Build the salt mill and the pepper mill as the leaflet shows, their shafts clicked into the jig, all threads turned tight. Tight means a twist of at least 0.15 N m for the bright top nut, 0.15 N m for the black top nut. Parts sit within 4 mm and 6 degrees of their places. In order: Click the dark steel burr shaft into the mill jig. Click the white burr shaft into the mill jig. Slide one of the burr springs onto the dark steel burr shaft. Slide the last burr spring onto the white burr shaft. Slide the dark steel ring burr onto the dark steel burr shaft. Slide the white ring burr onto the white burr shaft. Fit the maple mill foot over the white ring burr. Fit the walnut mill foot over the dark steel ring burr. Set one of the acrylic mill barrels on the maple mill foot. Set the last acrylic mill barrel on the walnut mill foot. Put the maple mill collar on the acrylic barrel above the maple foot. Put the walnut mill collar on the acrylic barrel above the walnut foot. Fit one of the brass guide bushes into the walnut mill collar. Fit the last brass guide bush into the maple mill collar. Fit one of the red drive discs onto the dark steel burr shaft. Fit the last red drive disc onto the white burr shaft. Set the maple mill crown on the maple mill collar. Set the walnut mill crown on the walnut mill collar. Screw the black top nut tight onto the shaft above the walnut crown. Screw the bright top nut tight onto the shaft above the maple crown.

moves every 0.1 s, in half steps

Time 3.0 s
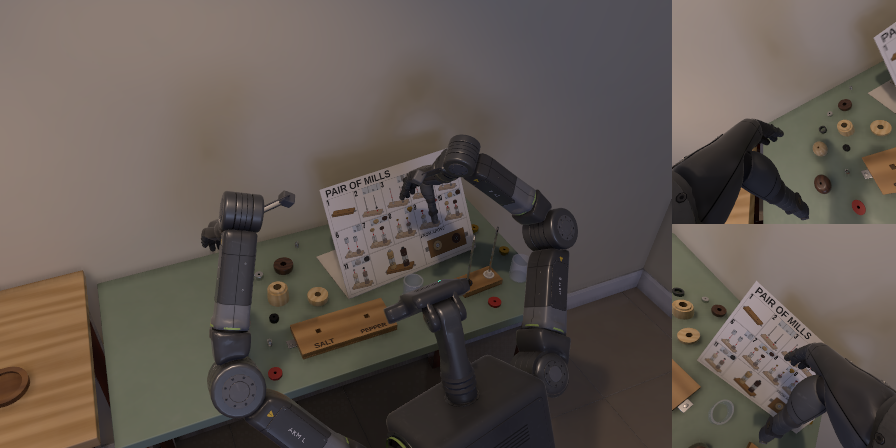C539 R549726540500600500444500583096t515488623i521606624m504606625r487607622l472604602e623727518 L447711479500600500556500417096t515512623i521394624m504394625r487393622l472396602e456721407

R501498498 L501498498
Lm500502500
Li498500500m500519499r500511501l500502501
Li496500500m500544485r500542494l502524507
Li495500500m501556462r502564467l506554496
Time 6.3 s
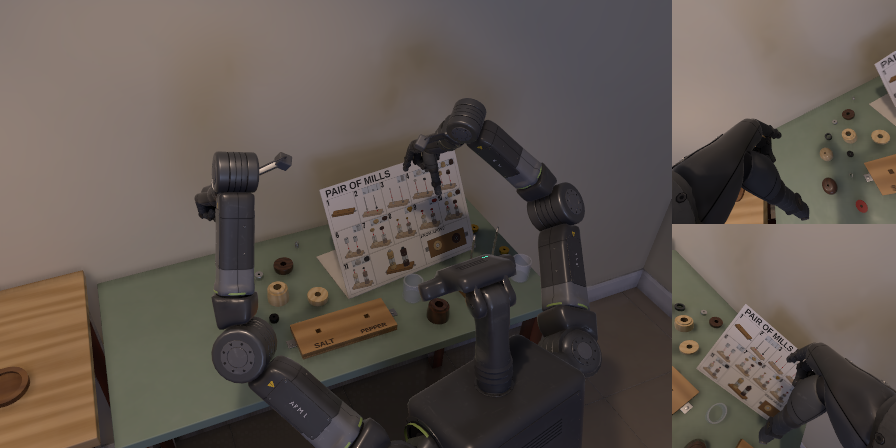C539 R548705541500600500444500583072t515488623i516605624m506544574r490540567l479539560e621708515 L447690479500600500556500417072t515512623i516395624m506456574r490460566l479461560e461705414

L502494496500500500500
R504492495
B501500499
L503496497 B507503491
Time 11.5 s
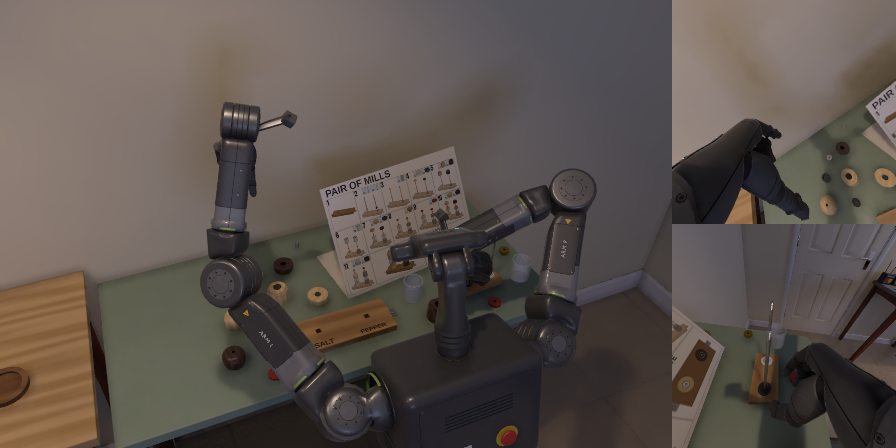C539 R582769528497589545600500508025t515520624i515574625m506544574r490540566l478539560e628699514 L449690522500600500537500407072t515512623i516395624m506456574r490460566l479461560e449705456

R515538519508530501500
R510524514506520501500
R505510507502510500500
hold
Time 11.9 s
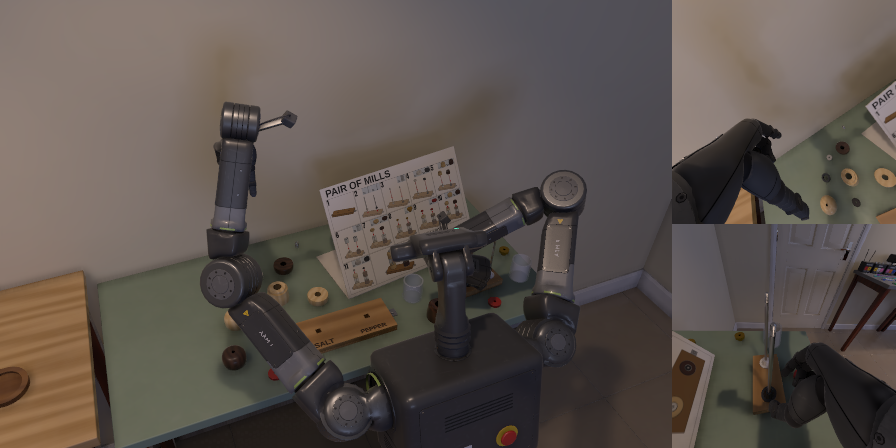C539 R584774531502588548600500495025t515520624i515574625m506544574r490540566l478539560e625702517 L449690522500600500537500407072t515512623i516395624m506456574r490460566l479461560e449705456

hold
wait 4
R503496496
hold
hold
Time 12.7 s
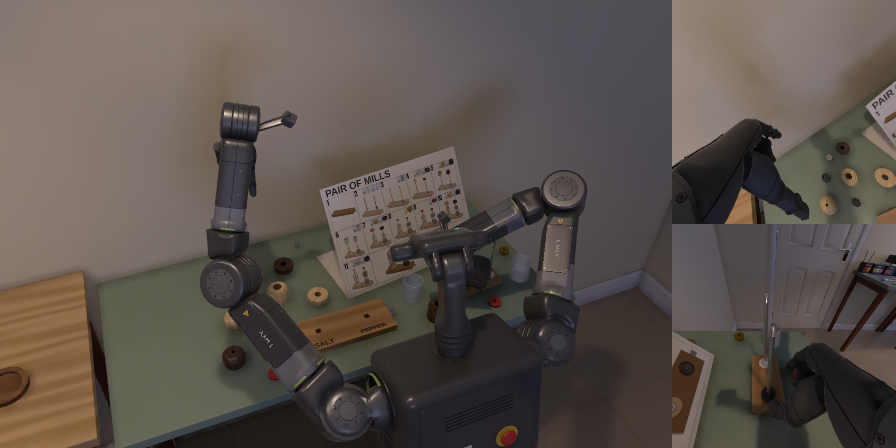C539 R584774530502588548600500495025t515520624i515574625m506544574r490540566l478539560e625702517 L449690522500600500537500407072t515512623i516395624m506456574r490460566l479461560e449705456

R500498498
hold
R500500500t500505500i500496500
R500504500
R502508502i500496500
R502510502t500502500
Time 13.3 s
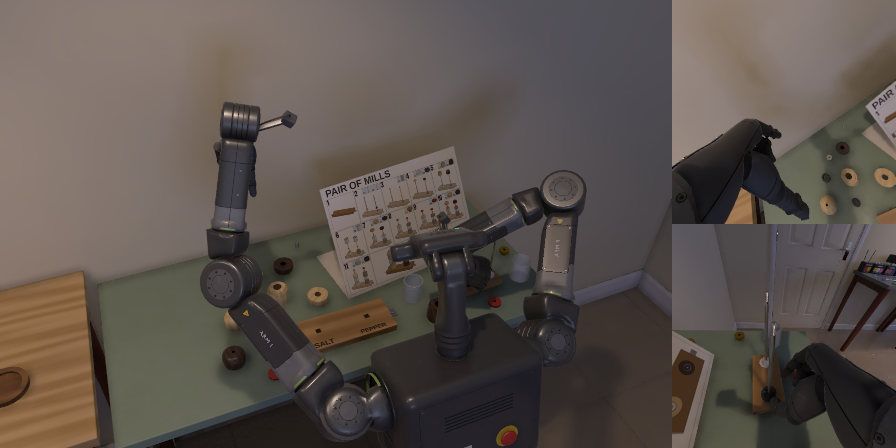C539 R584775531502588548600500495019t515524624i515571625m506544574r490540566l478539560e625703518 L449690522500600500537500407072t515512623i516395624m506456574r490460566l479461560e449705456

R501510504t500507499i500494499m500500498r500500498l501500498
R501510504t500501500i500499500m501500500r500500499l501500500
R501510504t500505499i500495499m500500499l500500499e495504503
R501510504t500497501i500502501m500500501r500500501l500500501e496500501
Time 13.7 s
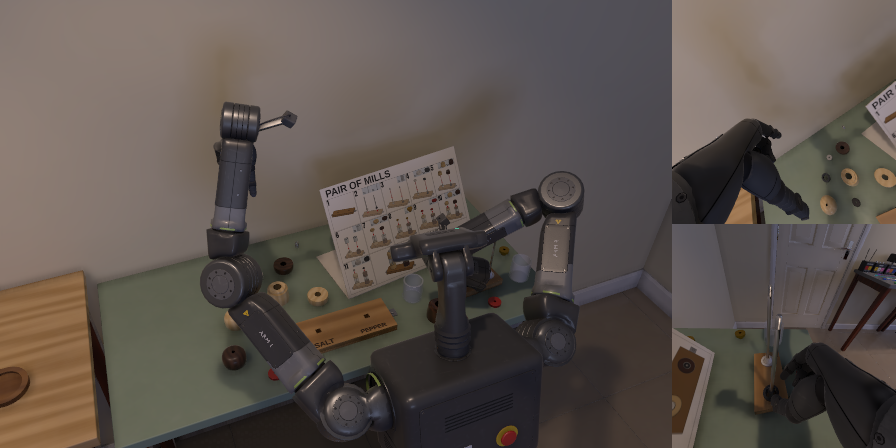C539 R584777532502588547600500495013t515527624i516568625m507543573r490540565l479539559e625704518 L449690522500600500537500407072t515512623i516395624m506456574r490460566l479461560e449705456

R501508504
R503508507m500500501
R503508507t500498500
R503510507i499500500
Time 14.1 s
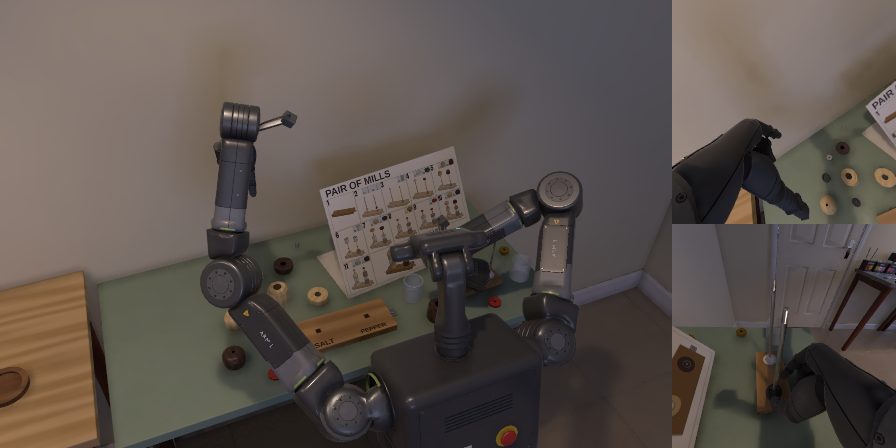C539 R584779533503588548600500495017t515525625i516570626m506543574r490540566l479539559e624704519 L449690522500600500537500407072t515512623i516395624m506456574r490460566l479461560e449705456

R501508504
R501510504
R501508504
R501508504
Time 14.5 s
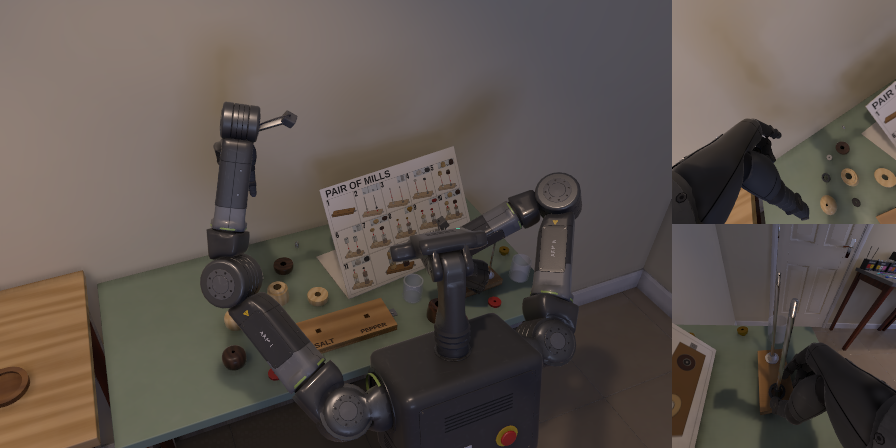C539 R584781534502588547600500495017t515524624i515570626m506543574r490540566l479539559e624706520 L449690522500600500537500407072t515512623i516395624m506456574r490460566l479461560e449705456

R500508502
R500510500
R500510498
R502508498
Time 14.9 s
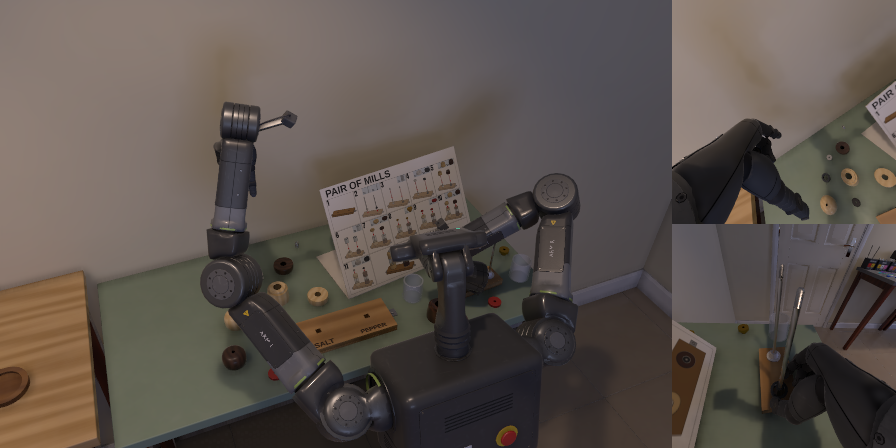C539 R584783535502588548600500495017t515524624i515570626m506543574r490540566l479539559e623707521 L449690522500600500537500407072t515512623i516395624m506456574r490460566l479461560e449705456

R502508498
R500498498
hold
Rt499500500
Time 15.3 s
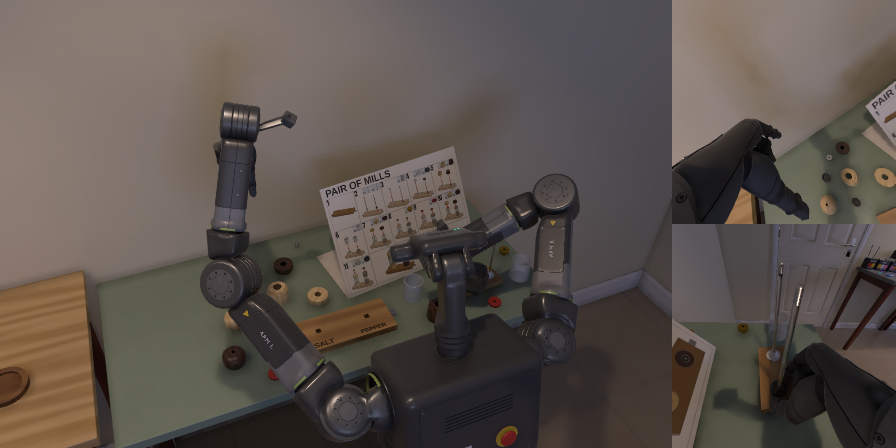C539 R584783535502588548600500495017t516524624i515570626m506543574r490540566l479539559e623707521 L449690522500600500537500407072t515512623i516395624m506456574r490460566l479461560e449705456

hold
hold
Ri500499499
R502498498t500503500i500496500
Rt500505500i500494500
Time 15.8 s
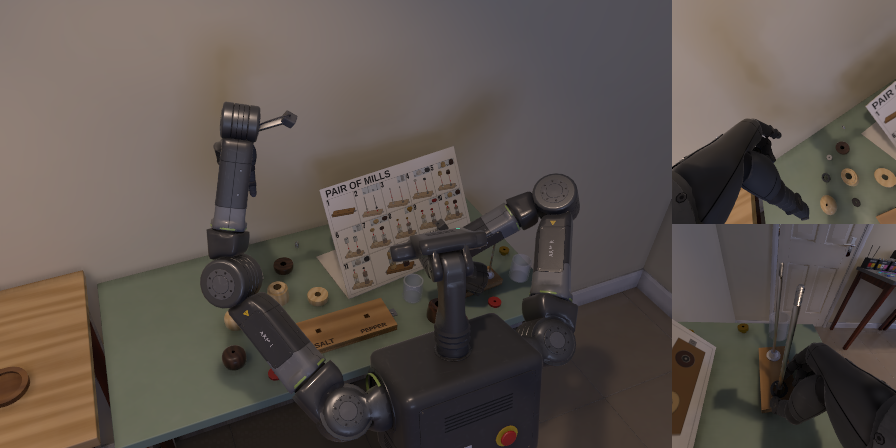C539 R584783535502588548600500495016t515525624i515568625m506543574r490540566l479539559e623707521 L449690522500600500537500407072t515512623i516395624m506456574r490460566l479461560e449705456

Ri500496500
Rt500505500i501494500
Rt500504500i501494500
Rt499504500
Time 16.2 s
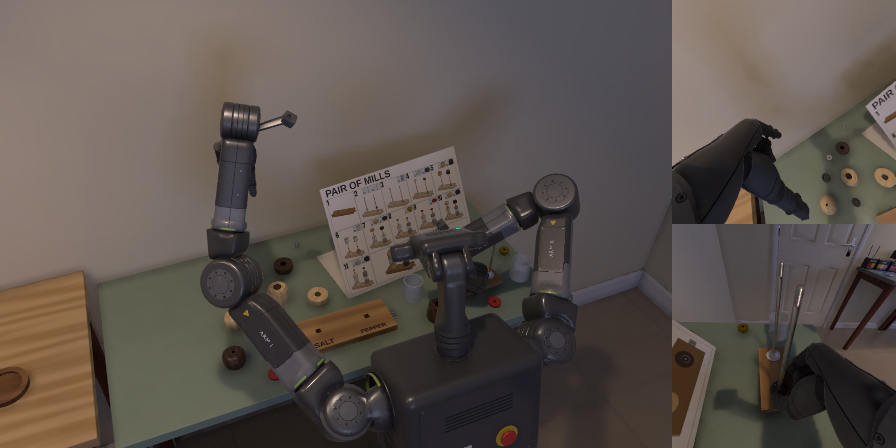C539 R584783535502588548600500495007t516531625i516561626m506543574r490540566l479539559e623707521 L449690522500600500537500407072t515512623i516395624m506456574r490460566l479461560e449705456

Rt499504500i500494500
Rt499505500i500494500
Rt500503499i500496499
Rt501509497i502491496m500500498r500500498l500500499
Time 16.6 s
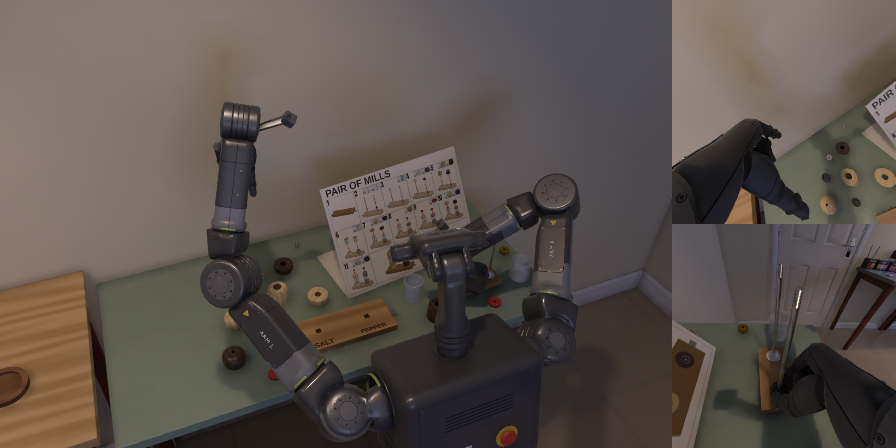C539 R584783535502588548600500495004t515532625i516559626m506543574r490540566l479539559e624707521 L449690522500600500537500407072t515512623i516395624m506456574r490460566l479461560e449705456

Rt501514495i502486494m500500497r500500497l501500497
R500498500t501510497i502490496
Rt500506498i501493498m500500497r500500497
Rm500500497r500500497l500500498
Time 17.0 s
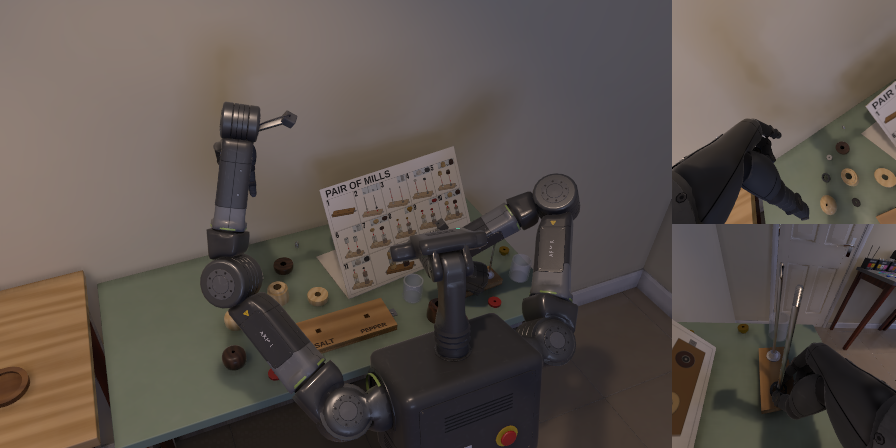C539 R584783535502588547600500495004t515533624i516559626m506544570r490540562l479539557e623707521 L449690522500600500537500407072t515512623i516395624m506456574r490460566l479461560e449705456

R502496498m500500497l500500498
Rm500500497r500500497l500500498
Rm500500497r500501498l500501498
hold
hold
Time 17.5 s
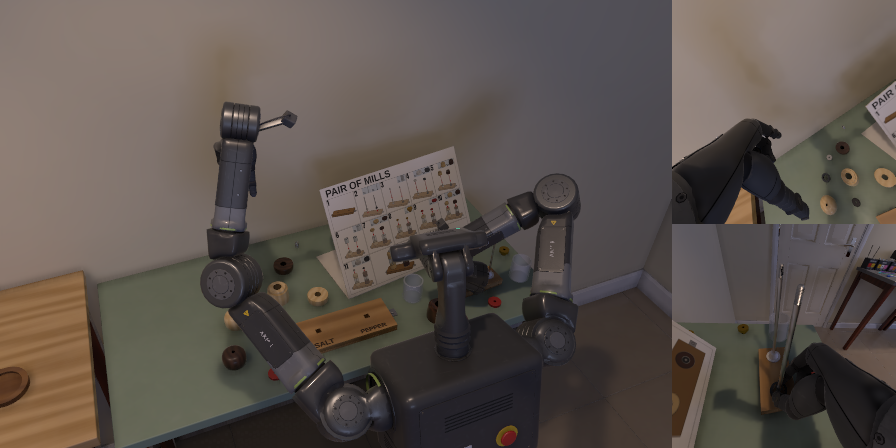C539 R584783535502588548600500495004t515533624i516559626m507544566r490541559l479541553e624707520 L449690522500600500537500407072t515512623i516395624m506456574r490460566l479461560e449705456

Rm500501499r500501499l500501499
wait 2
R500492498
R500484498
R500472498
R500462498
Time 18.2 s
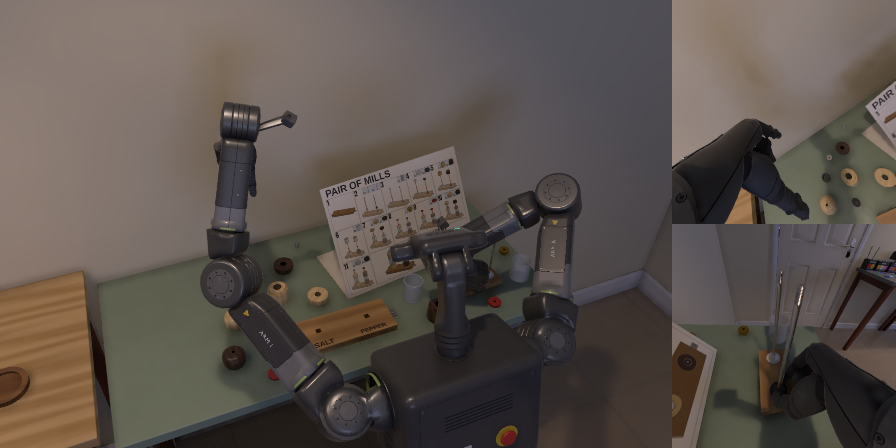C539 R584781535502588547600500495005t515533624i516559626m507545566r490541558l478541553e625706520 L449690522500600500537500407072t515512623i516395624m506456574r490460566l479461560e449705456

R500454498
R498452498502498500500i501492497r499501499
R491454496502492500500t500508498i501491497m500500499l500500499
R479458492500484500500t501510497i502489496m500500498r499501498
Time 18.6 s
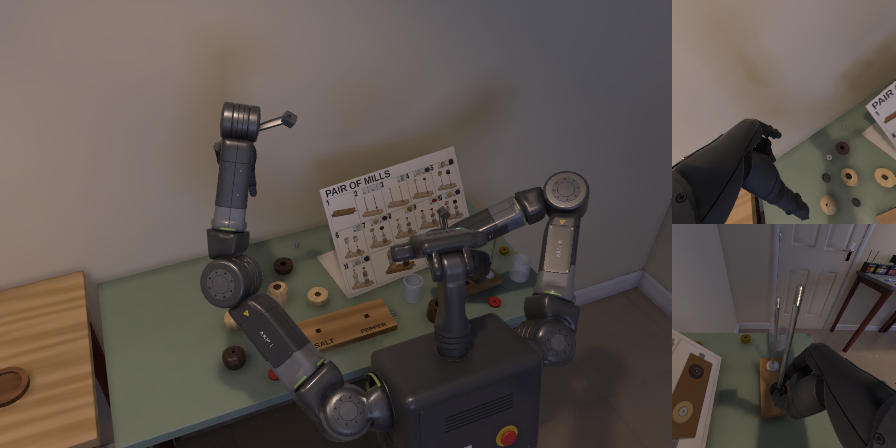C539 R584772535501588548600500497005t515532624i516559625m507545565r490542558l478541553e627702517 L449690522500600500537500407072t515512623i516395624m506456574r490460566l479461560e449705456

R464466487500472500500t501511497i502488496
R452472483500464500500t501513496i502487495m500500498r500501499l500500499e479478490
R441476479500458500500t501514496i502486495r500501499e471476491
R435476476500458500500
